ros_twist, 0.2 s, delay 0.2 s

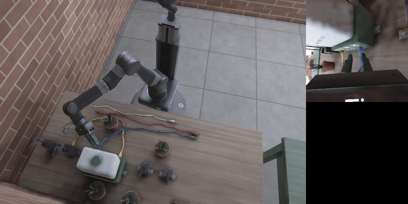R 673 -131 934, 41 69 -59, 17 -70 -70, 25. Base. Camera 860 277 1981, -45 -18 -88, -36 93 0

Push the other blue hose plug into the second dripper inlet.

twist: {linear: {x: -0.081, y: 0.097, z: 0.071}, angular: {x: -0.36, y: -0.09, z: 0.59}}
gripper: {position: 0.025}
cmd_vel: {linear: {x: 0.000, y: 0.000}, angular: {z: 0.00}}
